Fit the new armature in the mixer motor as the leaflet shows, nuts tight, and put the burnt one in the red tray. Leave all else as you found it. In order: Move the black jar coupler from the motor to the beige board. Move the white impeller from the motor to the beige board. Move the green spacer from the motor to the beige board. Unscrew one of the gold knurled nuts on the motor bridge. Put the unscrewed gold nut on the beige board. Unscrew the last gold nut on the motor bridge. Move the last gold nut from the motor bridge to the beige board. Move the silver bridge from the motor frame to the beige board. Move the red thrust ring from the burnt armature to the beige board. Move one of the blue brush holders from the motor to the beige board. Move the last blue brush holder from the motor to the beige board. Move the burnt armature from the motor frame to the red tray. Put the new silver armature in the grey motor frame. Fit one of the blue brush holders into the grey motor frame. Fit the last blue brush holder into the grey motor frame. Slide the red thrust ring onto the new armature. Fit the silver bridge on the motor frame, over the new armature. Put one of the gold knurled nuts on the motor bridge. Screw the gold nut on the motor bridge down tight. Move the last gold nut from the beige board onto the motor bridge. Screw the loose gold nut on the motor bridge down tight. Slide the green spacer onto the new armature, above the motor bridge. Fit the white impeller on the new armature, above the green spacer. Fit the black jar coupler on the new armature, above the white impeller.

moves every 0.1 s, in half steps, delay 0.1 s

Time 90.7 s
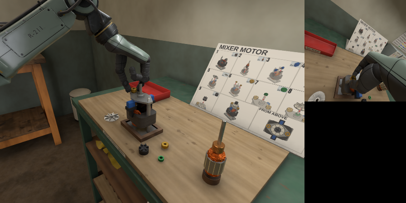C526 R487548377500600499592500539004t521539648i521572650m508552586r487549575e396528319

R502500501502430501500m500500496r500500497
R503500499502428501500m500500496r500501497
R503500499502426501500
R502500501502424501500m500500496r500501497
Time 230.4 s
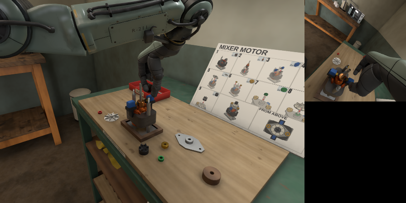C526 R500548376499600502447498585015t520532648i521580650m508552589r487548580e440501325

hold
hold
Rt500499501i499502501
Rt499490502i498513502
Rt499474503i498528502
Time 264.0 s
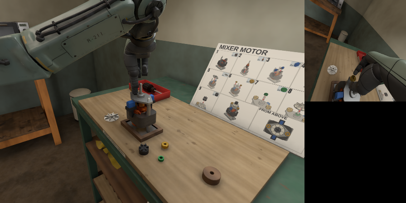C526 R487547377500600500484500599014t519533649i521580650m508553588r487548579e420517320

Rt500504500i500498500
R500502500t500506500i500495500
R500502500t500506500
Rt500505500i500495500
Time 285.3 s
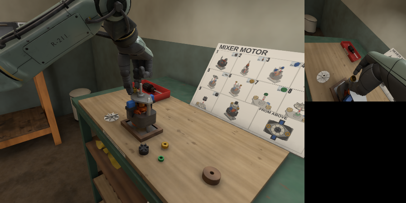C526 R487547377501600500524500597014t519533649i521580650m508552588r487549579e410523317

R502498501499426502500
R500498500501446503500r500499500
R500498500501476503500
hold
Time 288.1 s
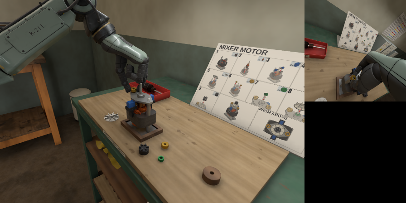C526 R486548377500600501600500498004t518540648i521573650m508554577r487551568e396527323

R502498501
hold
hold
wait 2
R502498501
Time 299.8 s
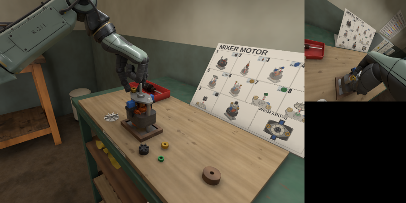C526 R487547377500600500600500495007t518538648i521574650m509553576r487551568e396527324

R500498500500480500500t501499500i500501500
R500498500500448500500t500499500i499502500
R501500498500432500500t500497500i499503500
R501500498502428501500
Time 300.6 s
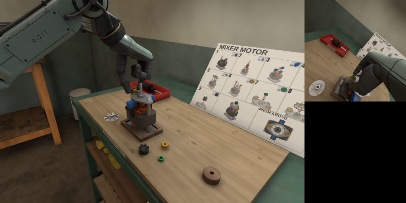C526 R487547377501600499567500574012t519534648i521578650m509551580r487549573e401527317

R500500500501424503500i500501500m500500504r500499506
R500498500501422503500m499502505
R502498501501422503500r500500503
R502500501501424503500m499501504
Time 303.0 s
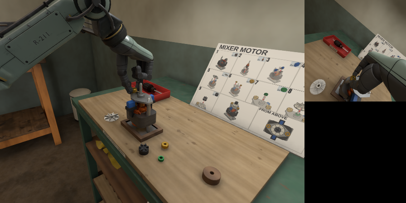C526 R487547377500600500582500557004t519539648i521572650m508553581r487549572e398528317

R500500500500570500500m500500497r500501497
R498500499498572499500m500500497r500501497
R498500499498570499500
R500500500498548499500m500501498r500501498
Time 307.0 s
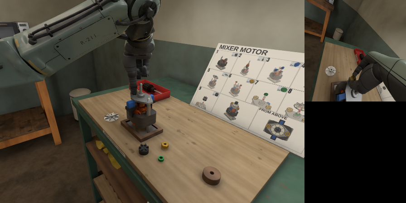C526 R487548378499600500509500600005t519538648i521572650m508553587r487549577e415521318

R499500497499576497500t502515496i503484495m500500496r500500497
R501500498501578498500m500500496r500500497
R501498498501576498500t503514496m500500496r500500497
R498500499500572500500m500500496r500501497
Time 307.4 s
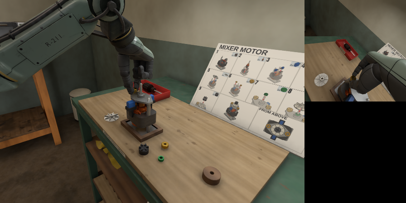C526 R487547377500600501563500578004t518539648i522572651m508552583r487549573e402527317

R498500499498572499500m500500496r500501497
R498500499498572499500
R498500499498570499500t504514496m500500497r500501497
R498500499498570499500
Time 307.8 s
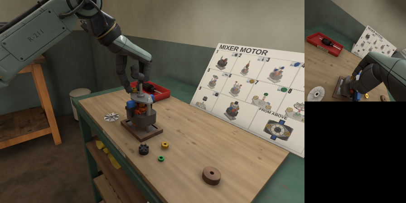C526 R487547377499600501594500533004t518539648i522572651m508552578r487550570e396528319

R498500499498570499500m500501498r500501498
R500500500498548499500
R500500500498520499500
hold
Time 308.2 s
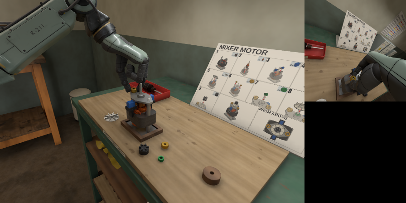C526 R487547377501600501600499497005t519539648i522571651m508553577r487551568e396527323

hold
R499500502499502502500t503510498i501490497m500501499
R499498502499506502500t500502499i500498499m500500499
Rt500499500i500501500m500499500
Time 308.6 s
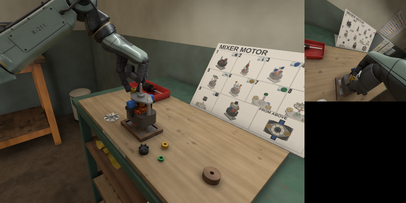C526 R487547377500600500600500495006t519538649i522572651m508554576r487551568e397527324

R498498499500496500500m500499501
R500498500500470500500t501499500
R500500500500442500500i500501500
R501500498500430500500t500496500i500503500
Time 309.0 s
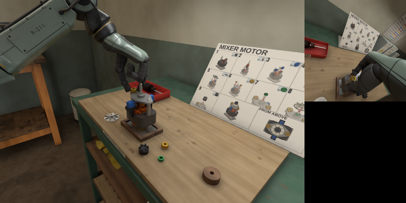C526 R487547377500600500598500518008t519536649i522574651m508553577r487551568e396528321

R501500498500428500500t500494500i499507499m500500505r500499504
R500500500502428501500t500496500i498506499m500500507r500498507
R502498501502428501500t500499500i498503499m500500507r500497508
R502498501502428501500t500501500i499500500m500500503r500499507
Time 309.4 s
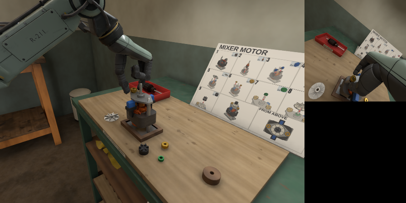C526 R487547377500600499574501567016t519532648i521581650m508553583r487549575e400527317

R500500500502426501500m500500503
R501500498502424501500i500499500r500500503
R500500500502422501500i500499500m500500503
R502498501501422503500m499500503r500500501
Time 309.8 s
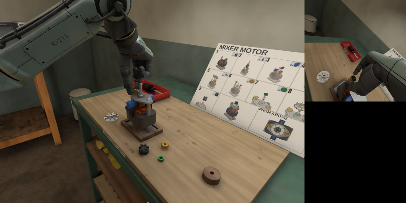C526 R487547377501600500524500597015t519533649i520580650m508552586r487548579e410523317

R502498501499424502500
R500498500499446502500m500500502
R500498500499478502500
hold
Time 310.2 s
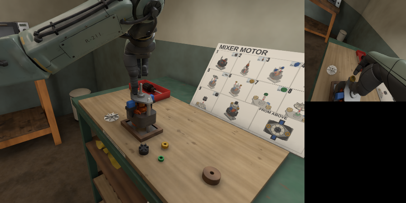C526 R487547378500600500485500599014t519533649i520580650m508552589r487548580e420517320

R498500499500500500500
hold
hold
R500502500t500503500i500496500
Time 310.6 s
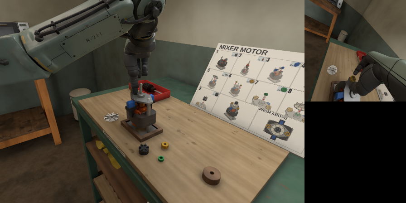C526 R487547378500600500485500599014t519533649i520580650m508552589r487548580e420517320

Rt500505500i500495500
R500502500i500495500
R500502500t500504500i500495500
Rt500504500i500495500
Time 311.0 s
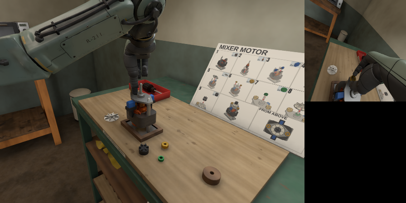C526 R487547378500600500485500599007t519537649i521574650m508552589r487548580e420518320

Rt500499500i500499500
R500500500500518500500t501505498i501494498m500500499r500500499
R500502500500546500500t501511497i502488496m500500496r500500496
R499502497500568500500t502515496i503485495
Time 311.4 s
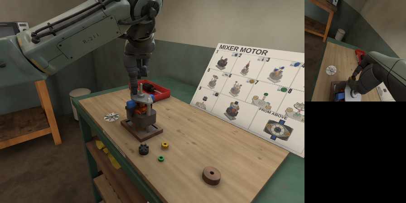C526 R487548378500600500502500600005t519538648i521572650m508552588r487548578e416520319

R499500497500578500500t502515496m500500496r500500496
R499500497500578500500m500500496r500500497
R498500499501576498500m500500496r500500497
R498500499501574498500t504514496m500500496r500501497
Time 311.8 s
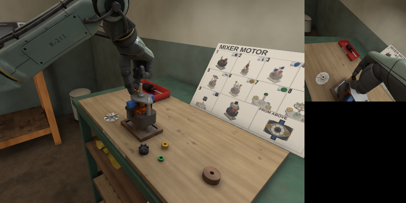C526 R487548377499600500558500582004t518539648i522572650m508552582r487548574e403526317

R498500499499572497500i501486495m500500496r500501497
R498500499498572499500
R498500499500572500500t504514496m500500497r500501497
R498500499498572499500
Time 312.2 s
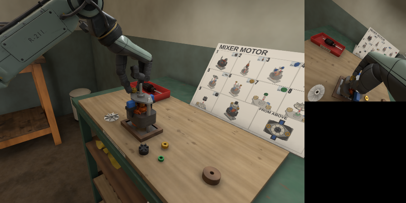C526 R487548377500600501592500538004t518539648i521572650m508553578r487550570e396528319

R498500499498568499500t504514496m500501498r500501498
R500500500498546499500
Rm500501499r500502499
hold
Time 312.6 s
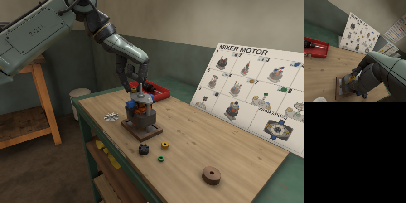C526 R487548377500600500600500505005t519539648i521572650m508554576r487551568e396527322

hold
R500498500500504500500t502509498i501492498
R500498500500506500500t500501500i500499500r500499500
R500498500500504500500t500499500i500501500
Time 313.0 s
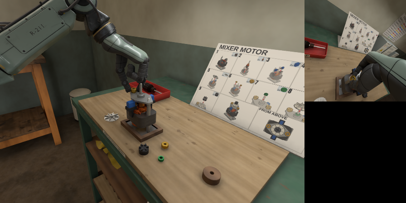C526 R487547377500600500600500503006t519538648i521573650m508554576r487552568e396527323

R500498500500498500500
R500500500500472500500t501500500i500501500
R500500500500444500500t501499500
R500498500500430500500t500496500i499504500
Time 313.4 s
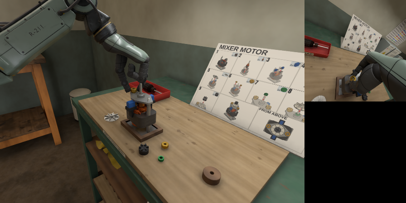C526 R487547377500600500597500524009t519537649i521574650m508554576r487551568e396528320

R500498500500428500500i499504499
R502500501502428501500
R502500501502426501500m500500502r500499504
R500498500502426501500i500501500m500499508r500498507
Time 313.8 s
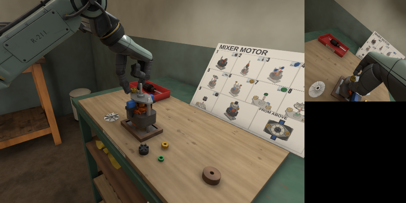C526 R487547377500600499570500572014t519533649i520578649m508554576r487551569e400527317

R500498500502424501500m500499510r500497508
R502498501502422501500r500499507
R502500501500422500500m499501504r500500505
R502500501499424502500m499500503r500500503
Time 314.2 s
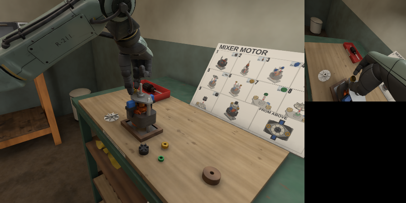C526 R487547377501600500517500598014t519533649i521579650m508553586r487549578e412522318

R500498500501432503500
R500496500501460503500m500500502
R500498500m500500502
R500500500500498500500
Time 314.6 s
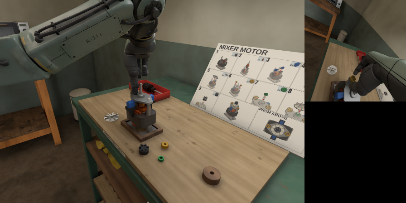C526 R487547378500600500485500599014t519533649i521579650m508553589r487548579e420517320

hold
hold
R500502500t501502500
Rt500505500i500497500
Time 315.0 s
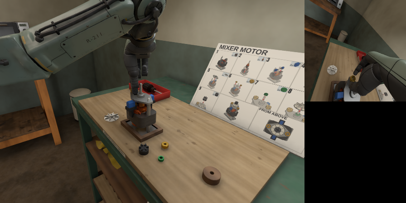C526 R487547378500600500485500599013t519533649i521579650m508552590r487548579e420518320

Rt500505500
Rt500504500
Rt500504500i500497500
R500502500500504500500t500499500
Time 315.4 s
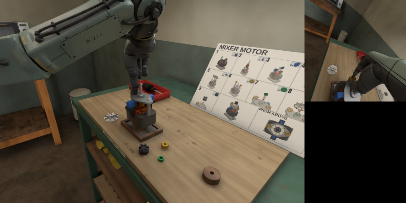C526 R487547377500600500485500599007t519538649i521576650m508552590r487548579e420518320

R500502500500526500500i500497501
R500500500500550500500i500497501
R498500499500566500500i500495500
R498500499500576500500t501510498i501492497m500500499r500500499
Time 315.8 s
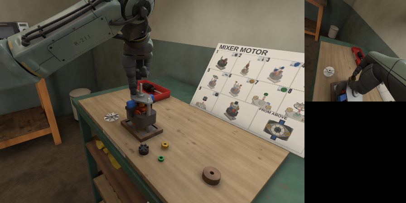C526 R487547378500600500519500598008t519536649i521573651m508552590r487548579e412522318

R499500497500578500500t502519494i503483493m500499496r500500497
R501500498501576498500t503526491i504476490r500500496
R501500498499574497500m500500496
R500498500498572499500i504477491m500500496r500500497
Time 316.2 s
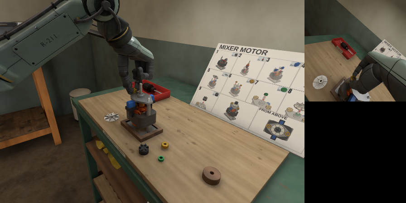C526 R487548377499600500570500571004t519540648i521572650m508552586r487548576e400527317

R500498500498568499500m500500496r500500497
R501498498499562497500m500500496r500500497
R501498498501546498500t504524492m500500496r500501497
R501498498500522500500m500500496r500501497
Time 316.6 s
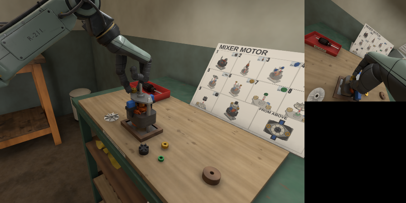C526 R487548377500600501594500533004t518539648i521572650m508552581r487549572e396528319

R501498498t504521493i503480492m500500496r500501497
Rt504518494i503483494m500501497r500501497
Rt504520493i503480493m500501498
Rt502511497i502490497m500501500r500501500
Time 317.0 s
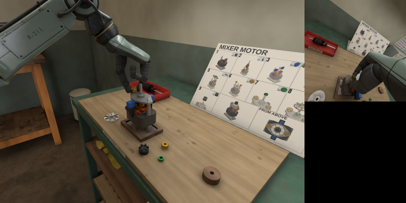C526 R487548377500600500595500531005t518539648i521572650m508553577r487550568e396528319

Rt499500500i500499500m500499501r500499502
Ri500501500
Rt500499500m500499501
Ri500500499
Rt500499500i500500499
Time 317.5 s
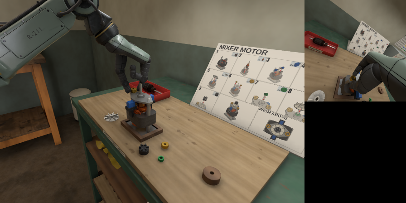C526 R487547377500600500595500531008t518537649i521575650m508552578r487549570e396528319

Rt500496500i499504500
Rt500496499i499504500
Rt500497500m500500501r500500501
Rt501499500m500500502r500499505
Rm500500508r500499507
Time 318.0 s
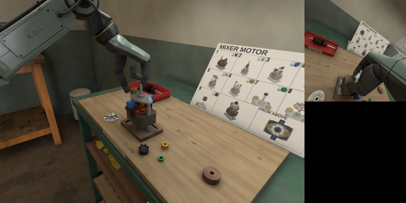C526 R487547377500600500595500531013t518533648i520579650m508552578r487549571e396528319

Rr500500507
R500492500m500500505
R500476500m500500503r500500502
R507464492500496500500m500500503r500500501
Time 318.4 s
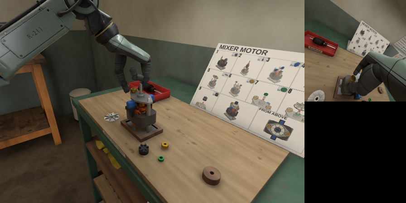C526 R487546377500600500595500531013t519533648i520579650m508552586r487549578e397528320

R519458477500490500500r500500501
R531466458500482500500m500501502
R549480439500474500500m500501502
R557500427500468500500
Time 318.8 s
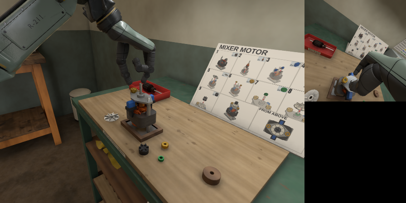C526 R492538370500600500591500541014t519533648i520579650m508552588r487549579e403526318

R559520427500466500500
R555540432500466500500
R548556440500468500500
R538568450500468500500
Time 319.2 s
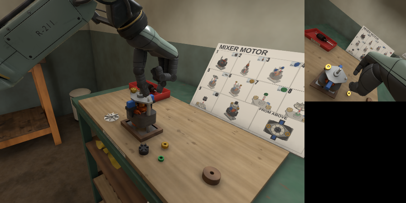C526 R505544354500600500577500563014t519533648i520579650m508553590r487549580e410524311

R531578458501468498500
R523586470501470498500
R515584482501472498500
R508570490501480498500
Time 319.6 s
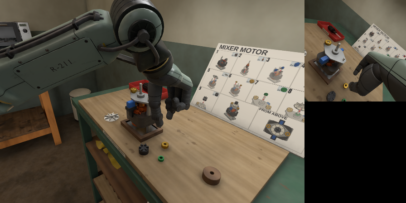C526 R511562346500600500560500580014t519533648i520579650m508553590r487549580e414523307

R501550496500490500500
R498528499498496499500
R499510502
hold
